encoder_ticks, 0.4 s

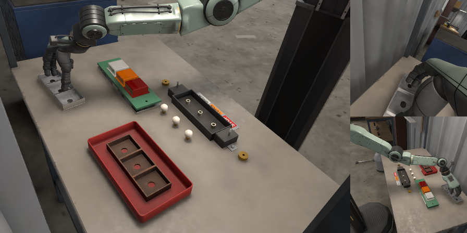R joints 36 54 34 -30 -60 76, 699 -535 53, 26 -4 -97, -14 -99 0, 78, tips 19 8 149, 31 105 150, 8 105 150, -14 48 79. Torso joints 680. Base. Camera 1071 214 597, -61 -44 -65, -65 75 10
2455,2658,2430,1705,1368,2916,78,19,8,149,31,105,150,8,105,150,-14,48,79,680,0,0,2048

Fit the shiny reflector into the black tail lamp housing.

2454,2655,2424,1702,1375,2922,78,19,7,149,31,105,150,8,105,150,-14,48,79,680,0,0,2048
